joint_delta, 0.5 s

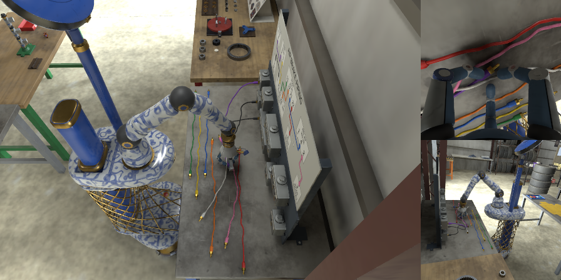R joints -2 44 11 107 140 -36 1, 512 22 24, 4 -25 -97, -74 -66 14, 27, tips 0 -22 133, 18 10 133, -19 10 133. Torso joints 573. Base. Camera 475 -745 1305, -4 59 -81, 100 3 -3

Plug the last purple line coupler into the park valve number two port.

R496517488508499524535499t500499500i500500500m500500500
